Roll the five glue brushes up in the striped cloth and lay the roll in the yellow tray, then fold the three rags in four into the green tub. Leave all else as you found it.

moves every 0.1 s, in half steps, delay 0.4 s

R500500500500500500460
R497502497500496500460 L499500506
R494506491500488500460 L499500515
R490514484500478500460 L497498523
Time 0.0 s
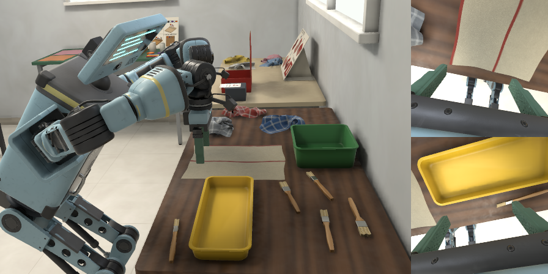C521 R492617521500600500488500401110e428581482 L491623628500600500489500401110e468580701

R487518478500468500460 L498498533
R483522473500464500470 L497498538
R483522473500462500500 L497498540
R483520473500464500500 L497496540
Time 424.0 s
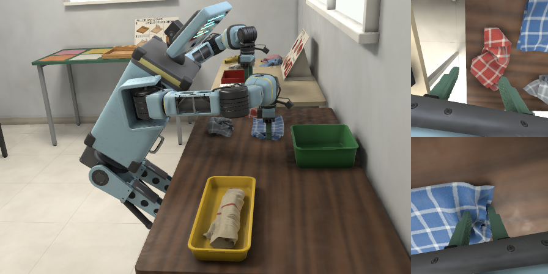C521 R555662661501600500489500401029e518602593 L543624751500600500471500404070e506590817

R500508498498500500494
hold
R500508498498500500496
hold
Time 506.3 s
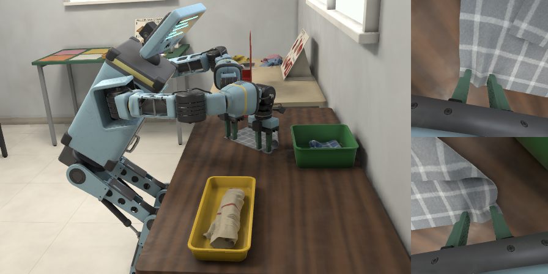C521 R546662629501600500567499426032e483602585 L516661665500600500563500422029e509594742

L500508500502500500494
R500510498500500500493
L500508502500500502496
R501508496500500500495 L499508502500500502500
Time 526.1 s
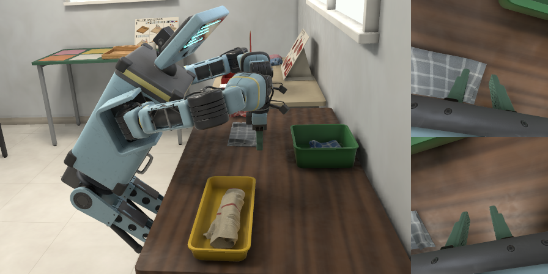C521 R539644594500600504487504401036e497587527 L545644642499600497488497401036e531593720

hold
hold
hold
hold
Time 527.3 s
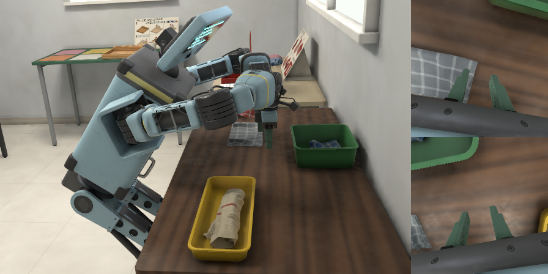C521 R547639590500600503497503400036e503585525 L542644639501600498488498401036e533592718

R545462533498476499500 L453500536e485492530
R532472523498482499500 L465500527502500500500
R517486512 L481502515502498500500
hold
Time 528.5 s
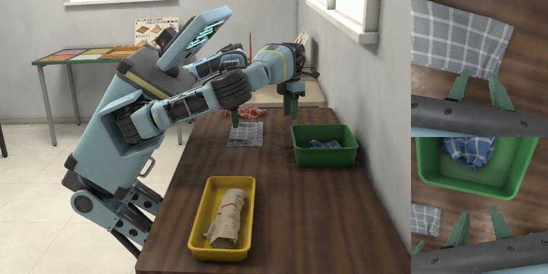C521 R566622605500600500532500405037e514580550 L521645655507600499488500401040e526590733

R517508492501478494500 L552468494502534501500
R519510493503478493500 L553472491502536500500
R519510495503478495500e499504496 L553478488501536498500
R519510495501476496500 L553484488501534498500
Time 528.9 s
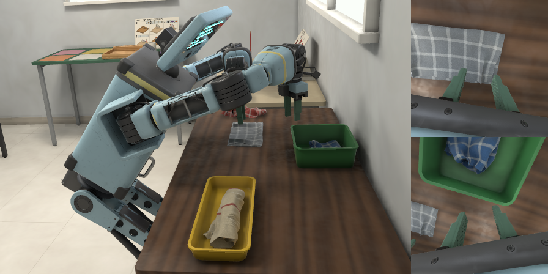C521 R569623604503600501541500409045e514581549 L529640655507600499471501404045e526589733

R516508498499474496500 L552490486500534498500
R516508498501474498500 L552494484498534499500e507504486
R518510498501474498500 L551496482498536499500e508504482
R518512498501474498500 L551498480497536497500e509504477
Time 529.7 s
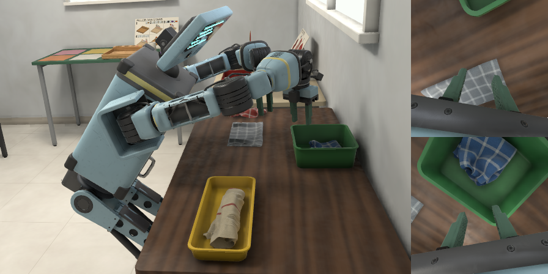C521 R576627602508600505571498429045e515584548 L551632649506600496427502432045e530590726

R516512500501474496500 L551502480497534497500
R519514502501472496500 L554506477498534499500
R521518501501474498500 L558510474498536499500
R526522506501474498500 L564516466499536496500
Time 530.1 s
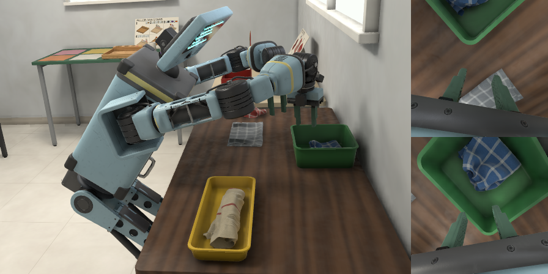C521 R580630602508599508584497445045e516587550 L563631645506599492412501453045e532592720

R529526508501474496500 L569524461499534494500e508508438
R529528510501476496500e508516525 L570530459499534494500
R527528510501478496500e511510528 L569530461499532494500
R521522511501480498500 L554524469499526496500
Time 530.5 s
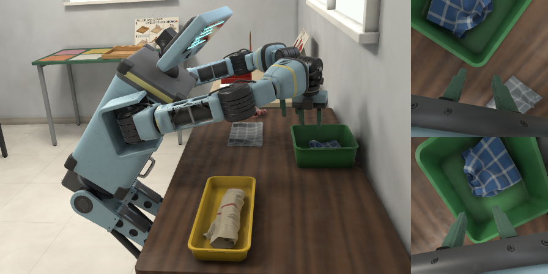C521 R584633602508599510593496463045e518590552 L574632640505599489403502477045e534595712

R514518509500486498500 L540518476499518496500
R507508503500494498500 L522510487500510498500
hold
R500500500
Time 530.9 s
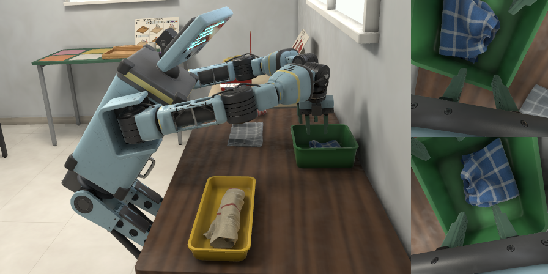C521 R590638604509599512598494481045e520594558 L589638632505599486400505502045e536597696

hold
hold
hold
R500508500502500501493 L495508497498500500505
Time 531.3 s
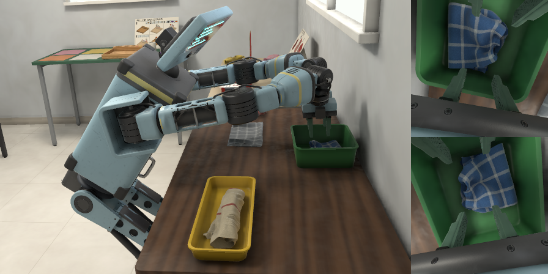C521 R592641605509599513599493487045e521595560 L595640628504599486401506511045e536598688

R502516501505498503500 L490516494495500503500
R502526501507498504500 L488528491491500506500
R503530503510498506500 L487534489492500508500
R503536503510500506500 L488538491494500508500
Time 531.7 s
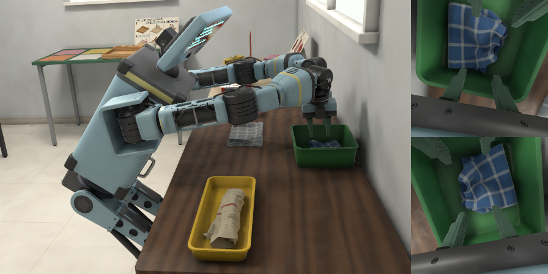C521 R592641605509599513599493487045e521595560 L595640628505599485401506511045e536598688

R503536503507500504500 L491540490495500505500
R500538502 L496540493
R500536502502500501500 L498540492499500502500
R500530502 L499532494
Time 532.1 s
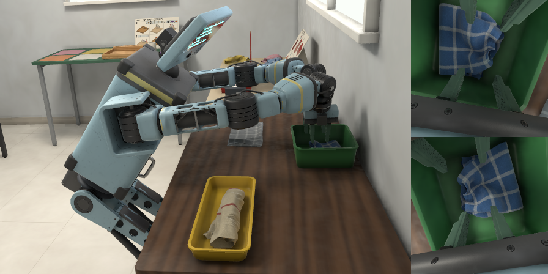C521 R593647606505598519599498488038e521599561 L592647626500598480401503511050e536602690

R502520501 L499524496498500500500
R500510502
hold
L500500500
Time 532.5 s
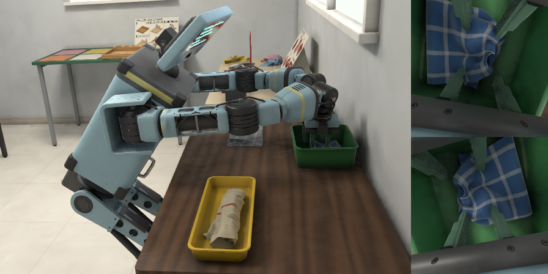C521 R593655606503598522599500488038e522605561 L591655625498598478401500511050e537608690

hold
L500502500500500500493
R506500499 L500504500
R510500498 L500506498500500500493
R506504501 L500504498500500500493
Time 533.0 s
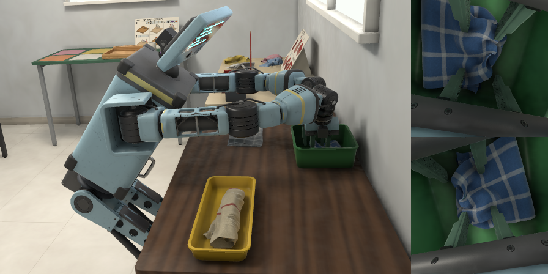C521 R593657607503597522599500488038e522606561 L591657624498597477401501511050e537610691

R503508503
R500508502 L500500500500500500493
R500508502
R500508500 L500500500500500500493
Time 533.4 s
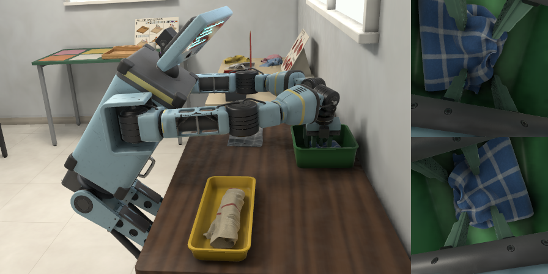C521 R594657606503597522599500488038e522606563 L591658624498597477401501511037e537610691

R500506500
R500504500 L500500500500500500493
hold
L500500500500500500494
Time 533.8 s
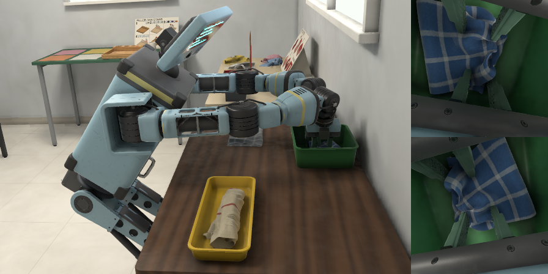C521 R594658607503598522599500488038e522607564 L591658624498597477401501511023e537610690

hold
L500502500500500500496
hold
R500502500 L500502502500500502497
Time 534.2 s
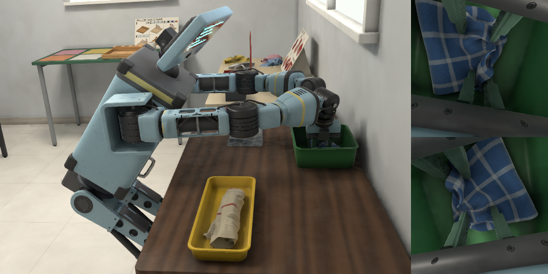C521 R594659607503597522599500488038e522607564 L591658624498597477401501511011e537610691

R500504502
hold
R500504500
R500504500
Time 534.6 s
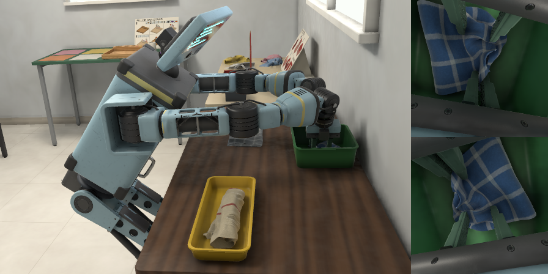C521 R594659607503597522599500488038e522607564 L591658624498597477401501511005e537610691

L500504500502500500504
R500504500
hold
R502504500
hold
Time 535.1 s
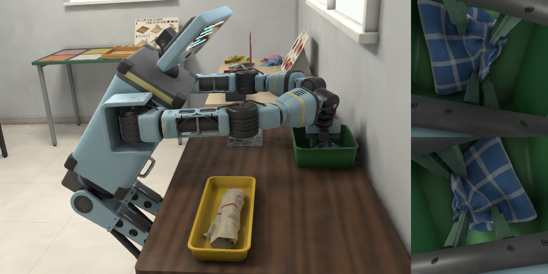C521 R594659607503597522599500488038e522608564 L591658624498597477401500511005e537610690

hold
hold
R500504500500500500493
hold
R500506500500500500493
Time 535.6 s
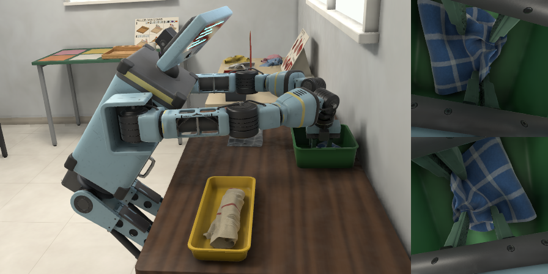C521 R594660607503597522599500488038e522608564 L591658624498597478401500511005e537610690

R500506502500500500493
R500506502500500502493
R500506500500500502493
R500506500500500500493
R500506500500500500493
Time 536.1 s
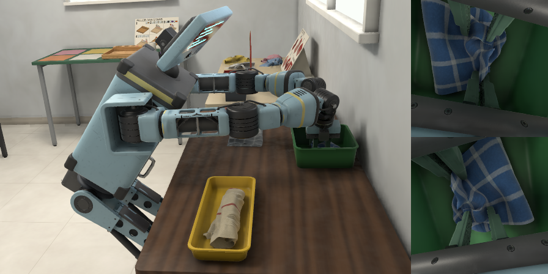C521 R594660607503597522599500488028e522608563 L591658624498597478401500511005e537610690

R502508500500500500494
R502508500500500500495
R502506500
hold
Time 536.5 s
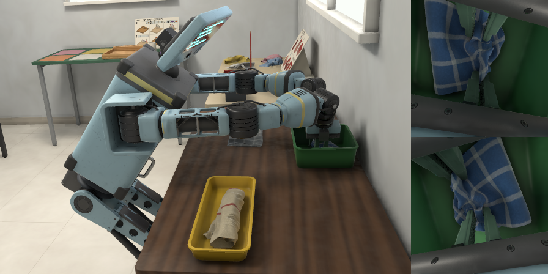C521 R594660607503597522599500488016e522608564 L591658624498597478401501511005e537610690

R502508500500500500496
R502506500500500500504
hold
hold
R500508500
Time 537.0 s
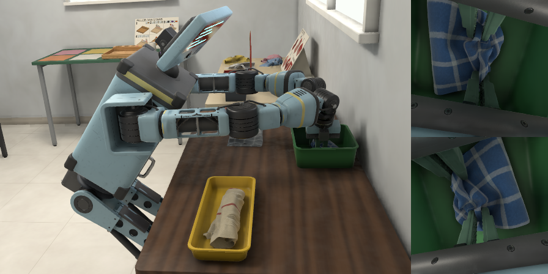C521 R594660607503597523599500489011e522608564 L591658624498597478401501511005e537610690

hold
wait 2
R502500500500500500529
R501496498
R501492498
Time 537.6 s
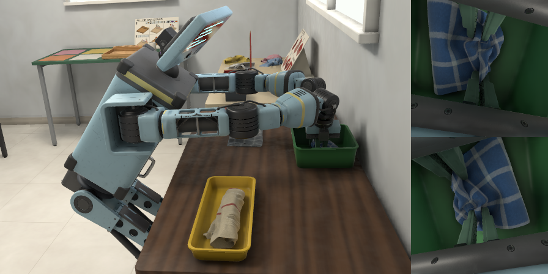C521 R594660607503597523599500489011e522608563 L591658624498597478401501511005e537610690

R499486496
R500484498
R500488498
R500494500
hold
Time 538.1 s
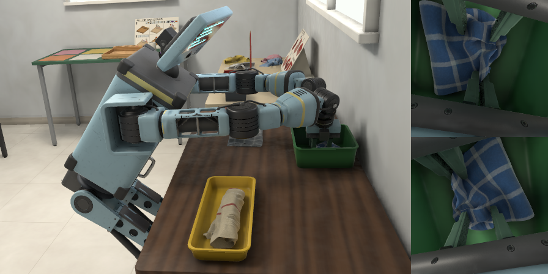C521 R594659607503597523599500489040e522608563 L591658624498597478401500511005e537610690

hold
L500498502
L502494501
L504488501
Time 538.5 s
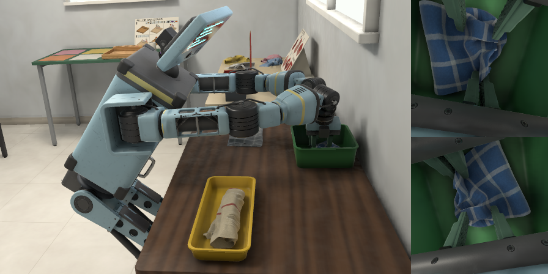C521 R594656606503597523599500489040e522606563 L591658624498597478401500511005e537610690

L506484501
L507480503
L507480503
L504484501
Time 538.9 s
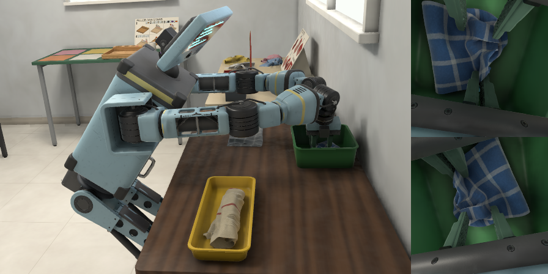C521 R594656606503597523599500489040e522606563 L591657624498597478401500511005e537610690

L502490501
L502496500
hold
hold
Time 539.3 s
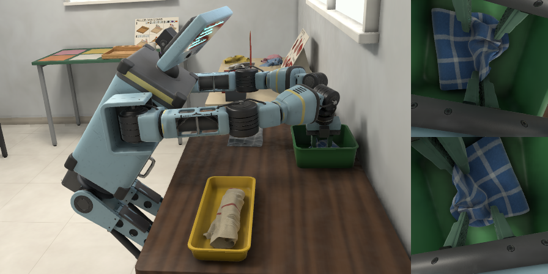C521 R594656606503597523599500489040e522606563 L593653625498597478401500511005e537608689

hold
hold
R501494498498500500500 L502494500
R503488495 L504488499500500498500
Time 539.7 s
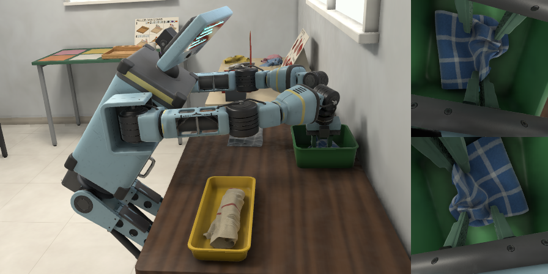C521 R594656606503597523599500489040e522606563 L593652625498597478401500511005e536607688

R503480495500502498500 L506480499
R503478493499502496500 L508476500499500496500
R504474491 L510474498
R504474493498500499500 L510474498501500496500
R504474493497500497500 L510474498
R504476493 L508474498501500498500
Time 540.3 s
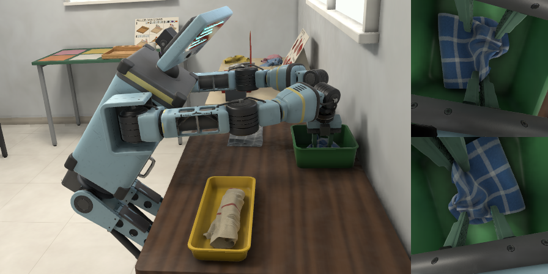C521 R595654606503598522599499488040e522605563 L594650625499597478401501511005e536606687

R504480493500502498500 L508480498501498498500
R503486495 L506486499
R501492498498500499500 L502492500500500498500
hold
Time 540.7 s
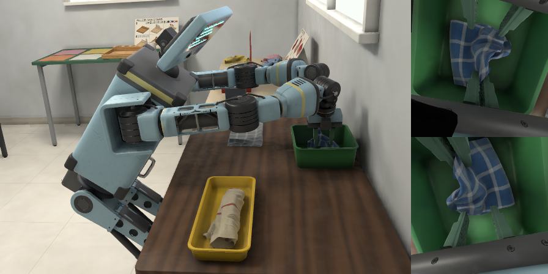C521 R595648604506598520599497488040e522602562 L596644624501598478401504511005e536602685

hold
hold
hold
R495488495 L498488500
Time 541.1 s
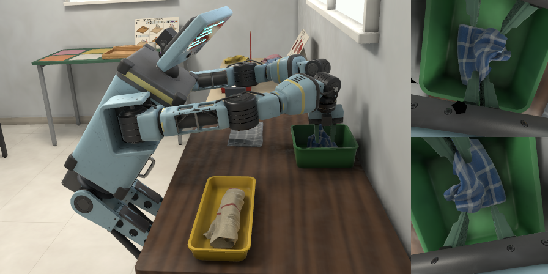C521 R596645603507598520599495487040e522601562 L597641624503598478401505511005e535600683

R489472488501500498500 L496470501501500496500
R483452481501502494500 L494450499503498493500
R480442476500502492500e483466444 L492440500503498493500
R477438473500502492500e479462445 L490434500503498493500
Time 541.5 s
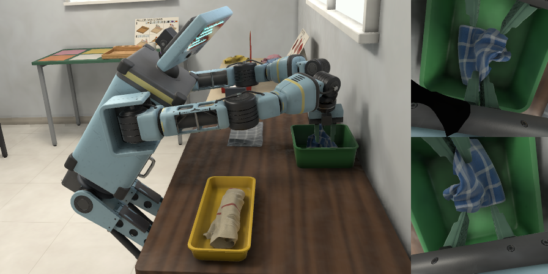C521 R596645603507598519599495487040e522600563 L597641624503598478401505511005e535600683

R473442472499502494500 L487434499503498493500
R470446470499500494500 L483434496503500493500e491456504
R467450467499500496500 L478438493504500493500
R463456464 L473438490505498495500
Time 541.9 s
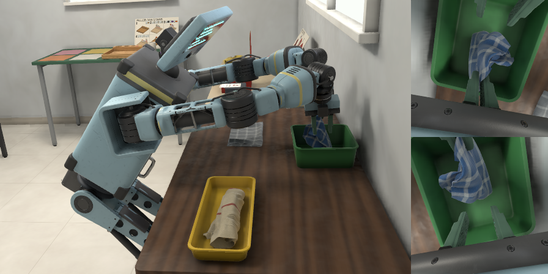C521 R592634598512597519599490486040e519596554 L595630624507598480401510510005e535596684

R460460460498500500500 L468438485505500497500
R459466458496500501500 L465440484503500497500
R457468457e469480454 L463442482503500497500
R452474460497500503500 L457450482506500499500
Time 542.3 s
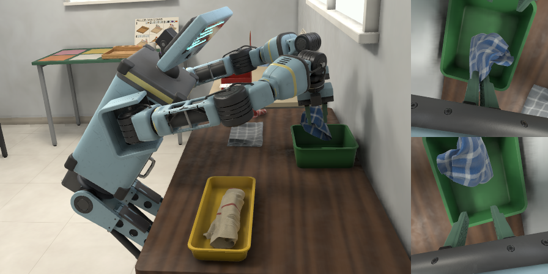C521 R586623592516597519598486486040e515590543 L591616623513598483402515510005e533587685

R445478460497500503500 L449458477506500501500
R441484460495500505500 L442474473505500505500
R440490463496498509500 L435488470506500509500
R441496467496498509500 L433500471504500509500
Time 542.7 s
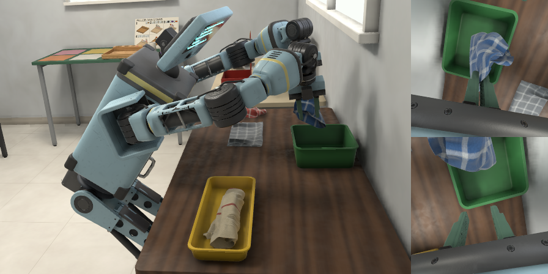C521 R577615583516597517598486486040e509586532 L583603620515598486402516510005e530580683

R441500469496498509500 L433506471504502509500e496496493
R440504471496498509500e467498467 L436514472505502511500e497498488
R440508473496500509500 L438522472505500511500
R447514478496500509500 L447538476504500509500
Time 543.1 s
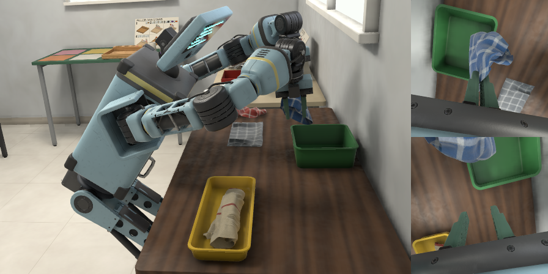C521 R564612574512598514599490487040e502585523 L570598614511599490401512511005e528576680

R455522482496498507500 L461552483504500507500
R464528488495500505500 L475564490503500505500
R472528494497500505500 L482568492
R475528498499500504500 L480568494500500502500e515530511
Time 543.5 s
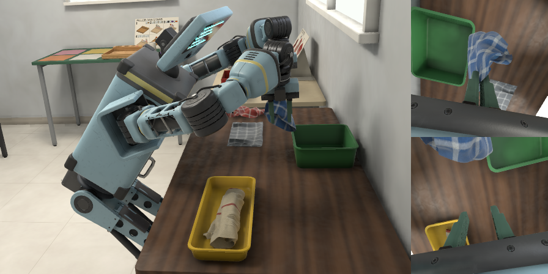C521 R551613568506599511599496487040e495585515 L556602608504600494401504511005e527576678

R473528498499500504500 L475566498501500504500e513530513
R473526498499500502500 L467562502502500501500e512528516
R478522501 L462560503e511526514
R478518503 L456556504502500500500
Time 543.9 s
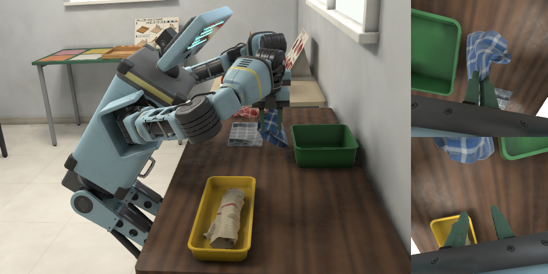C521 R544619566502600508599499488040e491588510 L551616605501600496401501512005e530583679

R478518503 L452552505502500501500
R478516503 L450550506502500501500
R478516503 L450552506
R480514503 L450552506502502500500
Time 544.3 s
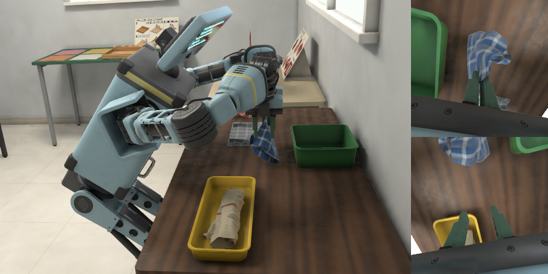C521 R538624566501600507599500488040e488591507 L543629605500600497401500512005e533589682

R481514505 L450550506e503514503
R481512507 L448546506502500500500e502514501
R480512509e493498496 L446546507e503522497
R482512510 L446548507e503526495
